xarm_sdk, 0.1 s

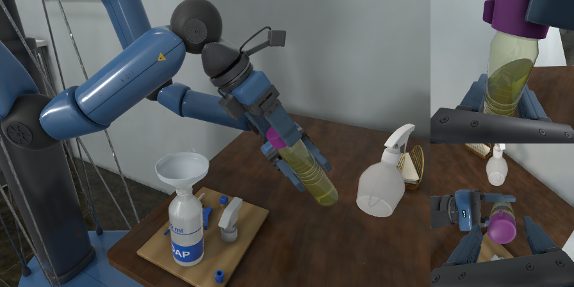R 595 83 228, 51 36 -78, 75 -62 21, 72. L 661 108 145, 71 -70 -8, -58 -52 -62, 51. Base. Camera 721 -364 444, -44 77 -47, 87 49 0
right.set_servo_cartesian([595.4, 83.2, 227.9, 165.3, -36.2, 59.3])
right.set_gripper_position(651)
left.set_servo_cartesian([660.8, 108.5, 144.8, -97.3, -51.0, -128.7])
left.set_gripper_position(462)
base.move(0.0, 0.0, 0.0)

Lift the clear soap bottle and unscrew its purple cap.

right.set_servo_cartesian([597.7, 85.6, 223.5, 165.1, -36.3, 59.4])
left.set_servo_cartesian([660.3, 108.3, 145.8, -97.2, -50.9, -128.8])
left.set_gripper_position(383)
base.move(-0.1, -0.2, 0.0)
